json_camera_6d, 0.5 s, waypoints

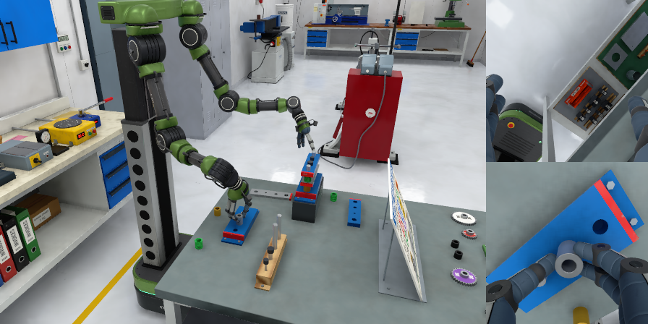R -13 215 1483, 5 91 42, -79 29 -54, 16, tips 0 -17 145, 12 15 146, -12 17 146. L 336 -73 1947, 23 92 32, 30 25 -92, 126, tips 0 75 145, 12 -74 147, -12 -74 147. Base. Camera 1760, -1 -90 -43
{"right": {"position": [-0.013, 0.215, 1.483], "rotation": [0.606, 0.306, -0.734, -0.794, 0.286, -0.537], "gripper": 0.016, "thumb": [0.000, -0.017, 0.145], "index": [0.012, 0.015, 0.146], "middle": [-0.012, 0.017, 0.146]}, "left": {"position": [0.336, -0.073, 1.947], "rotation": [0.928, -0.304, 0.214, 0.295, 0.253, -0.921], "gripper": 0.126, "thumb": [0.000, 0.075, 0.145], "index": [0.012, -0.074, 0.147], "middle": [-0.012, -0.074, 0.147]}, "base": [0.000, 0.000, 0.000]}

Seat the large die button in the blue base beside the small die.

{"right": {"position": [-0.013, 0.217, 1.484], "rotation": [0.606, 0.298, -0.737, -0.794, 0.284, -0.538], "gripper": 0.029, "thumb": [0.000, -0.025, 0.145], "index": [0.012, 0.023, 0.146], "middle": [-0.012, 0.025, 0.146]}, "left": {"position": [0.336, -0.073, 1.947], "rotation": [0.928, -0.305, 0.213, 0.295, 0.253, -0.922], "gripper": 0.126, "thumb": [0.000, 0.075, 0.145], "index": [0.012, -0.074, 0.147], "middle": [-0.012, -0.074, 0.147]}, "base": [0.000, 0.000, 0.000]}
